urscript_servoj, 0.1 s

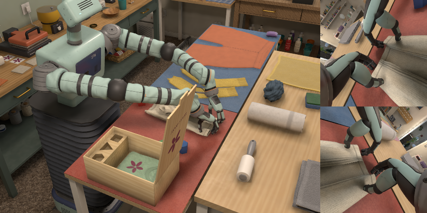R joints 99 9 -100 30 113 -49 33, 685 52 18, -4 -2 -100, 91 42 -4, 38, tips 13 14 105, 18 65 105, 3 64 105. L joints 76 37 -57 58 88 -67 25, 685 148 16, -6 3 -100, -89 46 7, 38, tips 12 -14 104, 18 -65 105, 3 -65 105. Torso joints 218. Base. Camera 1076 -1083 1004, -39 71 -58, 89 46 -3
servoj([1.7361, 0.1508, -1.7378, 0.5230, 1.9721, -0.8466, 0.5798]) # right
rq_move(136) # right
set_thumb([0.013, 0.014, 0.105]) # right
set_index([0.018, 0.065, 0.105]) # right
set_middle([0.003, 0.064, 0.105]) # right
servoj([1.3334, 0.6537, -0.9874, 1.0157, 1.5283, -1.1656, 0.4361]) # left
rq_move(136) # left
set_thumb([0.012, -0.014, 0.104]) # left
set_index([0.018, -0.065, 0.105]) # left
set_middle([0.003, -0.065, 0.105]) # left
set_torso([0.218])
set_base([0.000, 0.000, 0.0000])

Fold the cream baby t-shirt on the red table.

servoj([1.7249, 0.1344, -1.7305, 0.4929, 1.9738, -0.8461, 0.5612]) # right
rq_move(135) # right
set_index([0.018, 0.064, 0.105]) # right
servoj([1.3279, 0.6526, -0.9876, 1.0138, 1.5236, -1.1583, 0.4319]) # left
set_thumb([0.013, -0.014, 0.104]) # left
set_index([0.018, -0.064, 0.105]) # left
set_middle([0.003, -0.064, 0.105]) # left
set_base([0.000, 0.000, 0.0003])
